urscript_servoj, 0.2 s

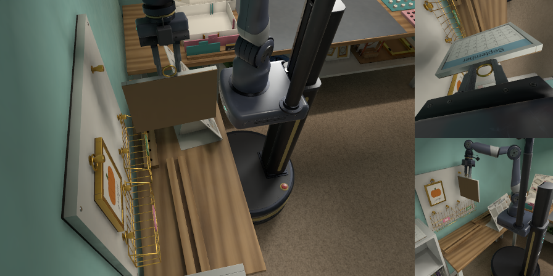R joints -34 14 62 12 97 -56, 382 273 624, -1 23 -97, -100 -5 0, 35. Torso joints 592. Base. Camera 403 855 1136, -11 -57 -81, -98 20 0
servoj([-0.5961, 0.2443, 1.0749, 0.2016, 1.6976, -0.9848])
rq_move(174)
set_torso([0.592])
set_base([0.000, 0.000, 0.0000])

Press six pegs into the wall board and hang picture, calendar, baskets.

servoj([-0.5983, 0.2371, 1.0265, 0.1786, 1.7235, -0.8228])
rq_move(255)
